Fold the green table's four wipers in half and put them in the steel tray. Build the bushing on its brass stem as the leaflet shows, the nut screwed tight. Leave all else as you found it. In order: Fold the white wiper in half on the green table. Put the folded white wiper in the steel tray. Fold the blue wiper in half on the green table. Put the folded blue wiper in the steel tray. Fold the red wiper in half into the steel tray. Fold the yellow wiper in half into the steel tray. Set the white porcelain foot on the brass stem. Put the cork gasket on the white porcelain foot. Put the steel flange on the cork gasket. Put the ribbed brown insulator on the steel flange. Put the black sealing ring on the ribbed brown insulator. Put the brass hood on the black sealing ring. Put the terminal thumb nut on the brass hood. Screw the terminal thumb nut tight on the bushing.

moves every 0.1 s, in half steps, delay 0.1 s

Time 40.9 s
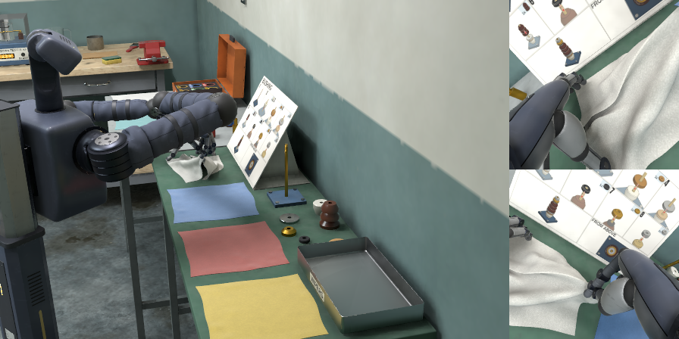C522 R453681756500599511597497523000t511551616i520538621m504562624r488547622l472549610e475622681 L441702796505600494403503477096t515534608i521372609m504372611r487372607l470379588e335655788

L502506499
L502506499
L499506498
L499506498
L500506500
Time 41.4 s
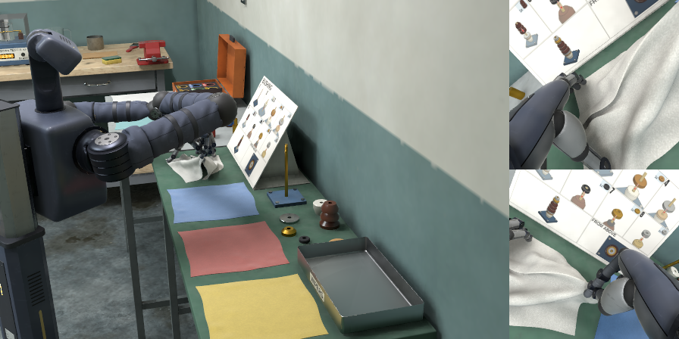C522 R453681756500599511597497523000t511551616i520538621m504562624r488547622l472549610e475622681 L441703796505600494403503477096t515534608i521372609m504372611r487372607l470379588e335655788

L500506500
L499506498
L499506498
hold
L500506500
hold
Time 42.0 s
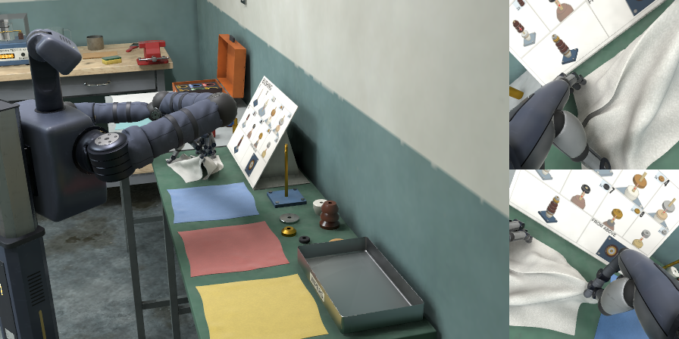C522 R453681756500599511597497523000t511551616i520538621m504562624r488547622l472549610e475622681 L441704795504600494403503477096t515535608i521372609m504372611r487372607l470379588e335656788

L499506498
L499508498t501498501
hold
Lt501498502m501500499
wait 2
L499506498500500500500
L500504500500500503500t502497502
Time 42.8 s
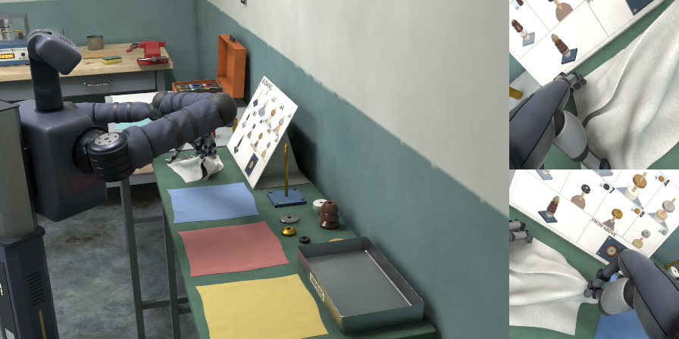C522 R453681756500599511597497523000t511551616i520538621m504562624r488547622l472549610e475622681 L441705795504600494403502477096t514535608i521372609m504372610r487372607l470379588e336656787

L500502500501500504500m500500501
L502502499502500506500
hold
L502506499500498503500t500501500m499501501
L500508500t499502499
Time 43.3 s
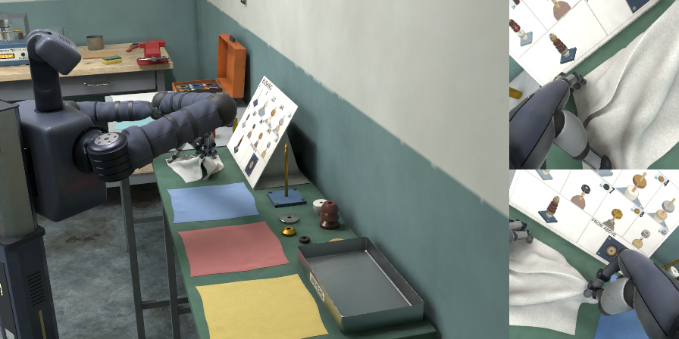C522 R452681756500599511597497523000t511551616i520538621m504562624r488547622l472549610e475622681 L441704795501600495403499477096t516532609i521372609m504371610r487372607l470379588e337655787

L500508500m499501501
hold
L500508500
Lm500501502
L500510500
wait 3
L501510502
L505510504
L510510503
